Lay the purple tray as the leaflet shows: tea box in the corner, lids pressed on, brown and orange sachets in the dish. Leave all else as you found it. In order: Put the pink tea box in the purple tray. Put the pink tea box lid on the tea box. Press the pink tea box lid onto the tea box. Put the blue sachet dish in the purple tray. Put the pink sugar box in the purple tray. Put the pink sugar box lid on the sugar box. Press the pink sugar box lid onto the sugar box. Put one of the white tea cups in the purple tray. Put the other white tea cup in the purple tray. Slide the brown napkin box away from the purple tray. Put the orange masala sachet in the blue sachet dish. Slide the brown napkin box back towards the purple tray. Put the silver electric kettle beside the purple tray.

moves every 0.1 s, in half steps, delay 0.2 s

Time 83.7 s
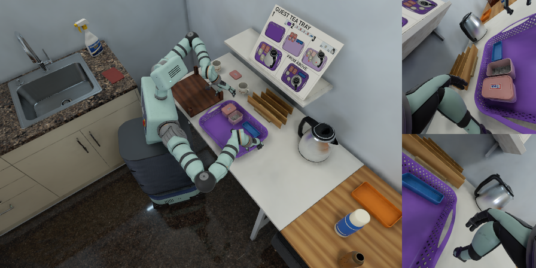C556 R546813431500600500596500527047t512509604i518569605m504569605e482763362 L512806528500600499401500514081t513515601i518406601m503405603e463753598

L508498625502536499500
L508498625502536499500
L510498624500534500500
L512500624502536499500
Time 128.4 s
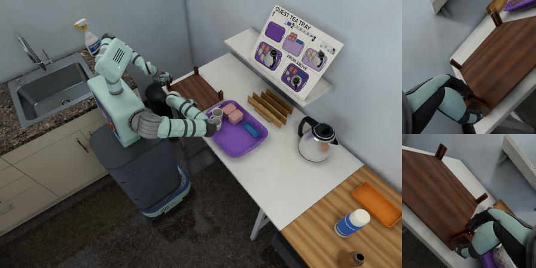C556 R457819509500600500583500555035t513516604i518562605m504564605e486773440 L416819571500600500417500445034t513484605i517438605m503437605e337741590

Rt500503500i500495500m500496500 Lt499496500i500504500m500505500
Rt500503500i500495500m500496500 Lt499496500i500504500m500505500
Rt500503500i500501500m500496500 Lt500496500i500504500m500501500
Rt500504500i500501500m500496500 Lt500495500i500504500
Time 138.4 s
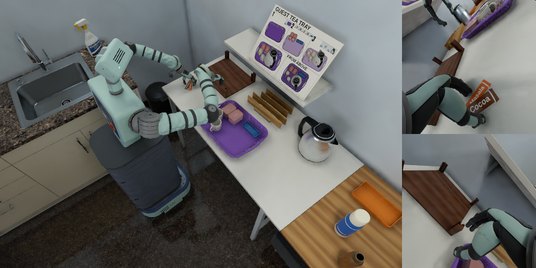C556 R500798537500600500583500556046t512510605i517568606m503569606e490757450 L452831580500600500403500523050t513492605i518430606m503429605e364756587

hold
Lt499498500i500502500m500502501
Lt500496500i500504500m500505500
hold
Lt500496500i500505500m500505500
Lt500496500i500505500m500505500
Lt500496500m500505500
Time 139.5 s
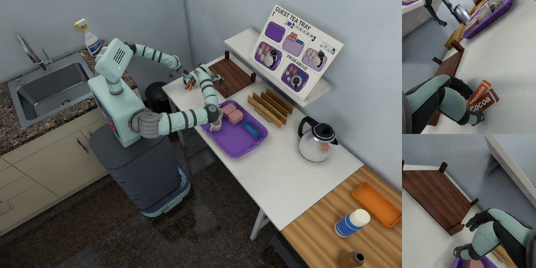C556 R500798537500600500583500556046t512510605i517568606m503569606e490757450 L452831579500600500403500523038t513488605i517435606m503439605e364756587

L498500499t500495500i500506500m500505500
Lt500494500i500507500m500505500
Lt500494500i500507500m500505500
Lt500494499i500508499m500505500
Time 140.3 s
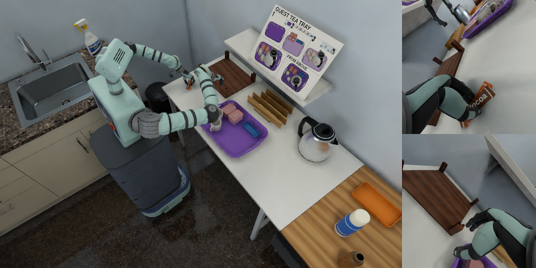C556 R500798537500600500583500556046t512510605i517568606m503569606e490757450 L452831580500600500403500523015t513477604i517448605m503450606e364756587

Lt500494500i500505500m500506500
Lt500494500i500506500m500506499
Lt500499499i500506499m500507499
Lt500500499i500507499m500506499
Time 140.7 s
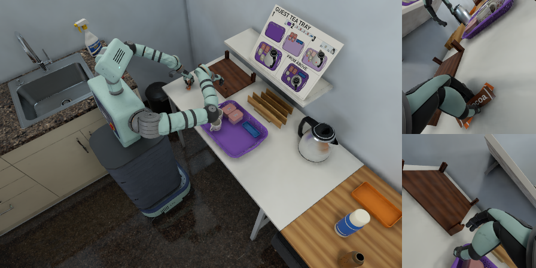C556 R500798537500600500583500556046t512510605i517568606m503569606e490757450 L452831580500600500403500523008t513475605i518453606m503455606e364756587

R501496498 L498500499i500506498
R507492488 L498484499
R517486472 L498466499t500493499i500501500
R536476447 L497446497t501489498i499503499m501503498
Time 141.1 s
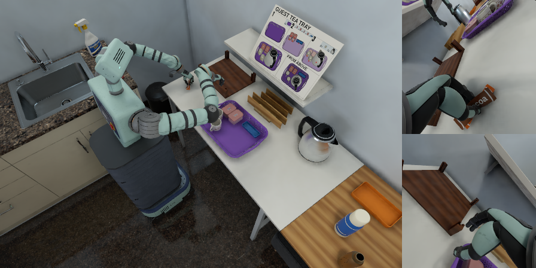C556 R500797537500600500583500556046t512510605i517568606m503569606e490757450 L452831580500600500403500523005t513477605i518459605m503460606e364756587

R553466426 L498428494t501484496i499507497m501504497
R559464418 L500404494m501505497e492444509
R559466419 L501390496
R545472441 L499410498m500506497
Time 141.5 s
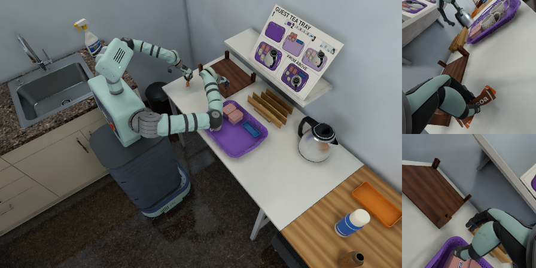C556 R509792525500600500583500556046t512510605i517568606m503569606e494754439 L452818580500600500403500523002t513474605i518458605m504460606e362749589

R527484465 L498440499
R511490486 L498470501
R501494496 L498490501i499509496
Lt499486495
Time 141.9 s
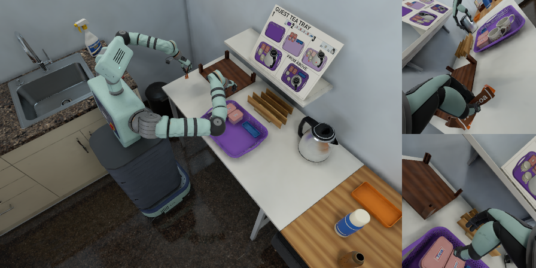C556 R518788514500600500583500556046t512510605i517568606m503569606e496751426 L452801579500600500403500523001t515474605i518458605m504461605e359739590

R498498499
hold
Lt499486496
hold
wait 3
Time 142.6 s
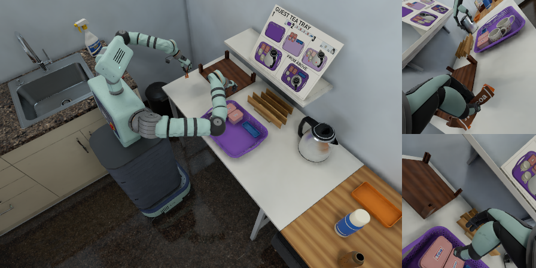C556 R518788514500600500583500555046t512510605i517568606m503569606e496751426 L452801579500600500403500523001t515473605i518458605m504461605e359738590

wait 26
B501496498
B503486492
B504473484
B506461477
B508451472
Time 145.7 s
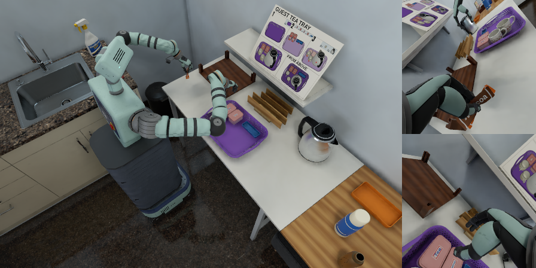C556 R519787512501600499584500555046t512510605i517568606m503569606e498751423 L454801578501600500403501524001t515473605i518458605m504462605e363738589

B509444468
B509440465
B509439464
B509441466
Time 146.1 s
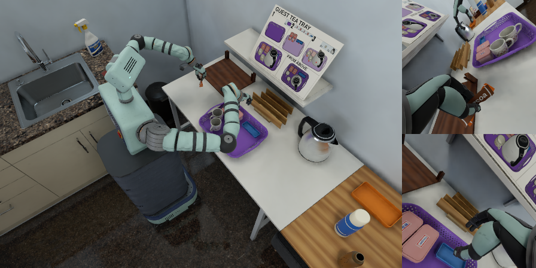C556 R540788483500600500588500547046t512510605i517568606m503569606e509751398 L480801555500600500405500532001t515473605i518458605m504462605e389738575

B508446469
B507454473
B506463478
B504475485
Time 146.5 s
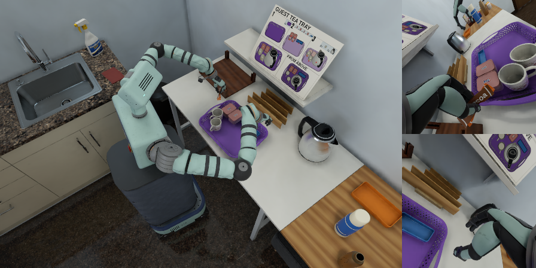C556 R560788447500600500592500538046t512510605i517568606m503569606e521751366 L508801525500600500409500541001t515473605i518458605m504462605e418738554

B502488493
hold
hold
hold
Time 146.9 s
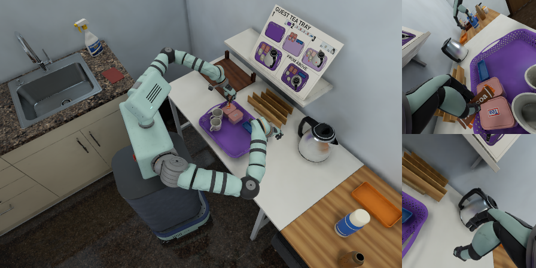C556 R568788429500600501594500534046t512510605i517568606m503569606e525751351 L520801509500600501411499546001t515473605i518458605m504462605e431738544

hold
hold
hold
hold
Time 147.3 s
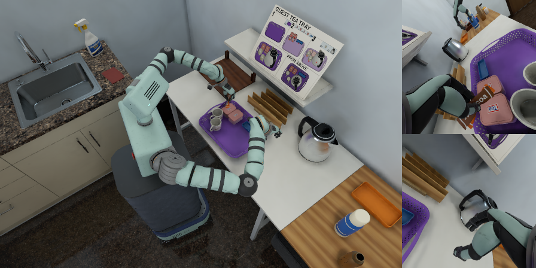C556 R567788432500600500594500534046t512510605i517568606m503569606e525751351 L519801511500600500411500546001t515473605i518457605m504462605e432738544

hold
hold
hold
L512498492500492500500
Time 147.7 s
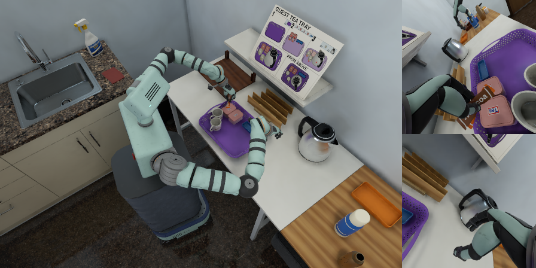C556 R567788431500600500594500534046t512510605i517568606m503569606e525751351 L519801511500600500411500546001t516473605i518457605m504462605e432738544

L528498481500482500500
L543506464500470500500
L555514446500460500500
L556518435502446499500
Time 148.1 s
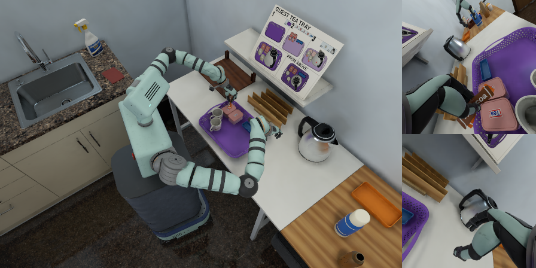C556 R567788431500600500594500534046t512510605i517568606m503569606e525751351 L522802509500600500408500540001t516473605i518457605m504462605e434738543

L556522429502434499500
L559526419501428498500
L561528413501428498500
L558528414501432498500
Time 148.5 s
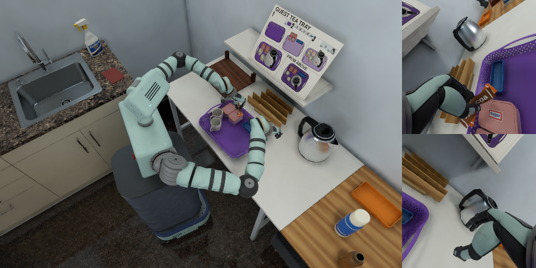C556 R567788431500600500594500534046t512510605i517568606m503569606e525751351 L534806496499600500400499502001t515473605i518457605m504462605e450741533

L552526422501438498500
L536518441501456498500
L519508465501474498500
L506502484499486498500
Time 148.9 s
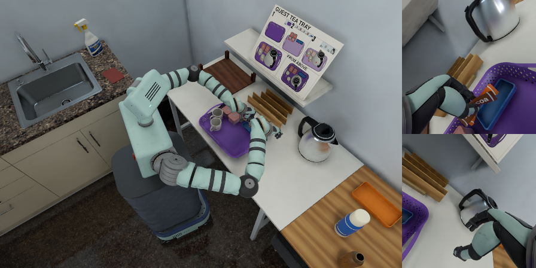C556 R567788431500600500594500534046t512510605i517568606m503569606e525751351 L548813478499600500412499452001t514473605i518458605m504461605e469748511

hold
hold
hold
hold
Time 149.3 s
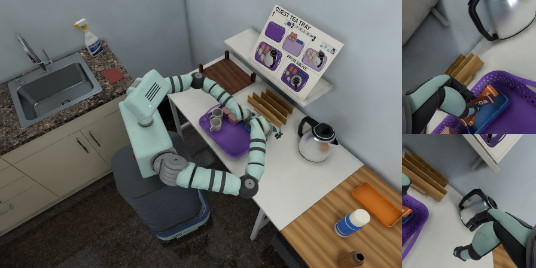C556 R567788431500600500594500534046t512510605i517568606m503569606e525751351 L551815473500600500419500442001t514473605i518458605m504461605e473750503

hold
hold
L497496503
hold
hold
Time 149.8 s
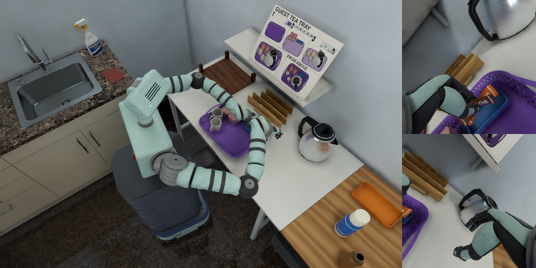C556 R567788431500600500594500534046t512510605i517568606m503569606e525751351 L551815473500600500419500442001t513473605i518458605m504461606e473750503

hold
L496496501
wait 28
L497512509
L496526516
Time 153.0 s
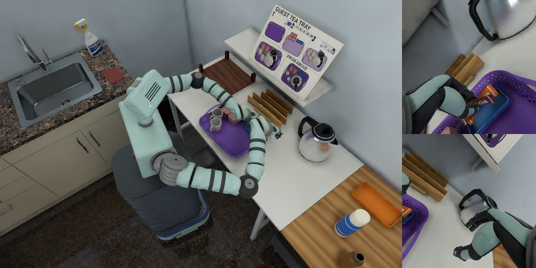C556 R567788431500600500594500534046t512510605i517568606m503569606e525751351 L551815474500600500419500442001t513473605i518458605m504461606e473750503

L496532514
L497530509
L497528505
L497522503
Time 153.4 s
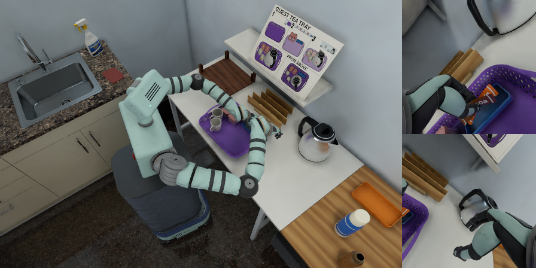C556 R567788431500600500594500534046t512510605i517568606m503569606e525751351 L550821476500600500419500442001t513473605i518458605m504461606e472753504

L496512501e503504491
hold
hold
hold
